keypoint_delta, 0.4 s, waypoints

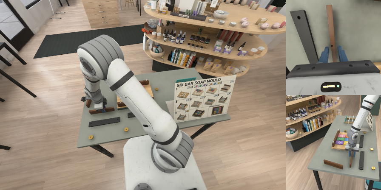R -290 702 392, 0 100 0, -18 0 98, 28. Base. Camera 1563, 0 80 60, 100 0 0

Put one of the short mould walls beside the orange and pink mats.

R500505500495501528506501474
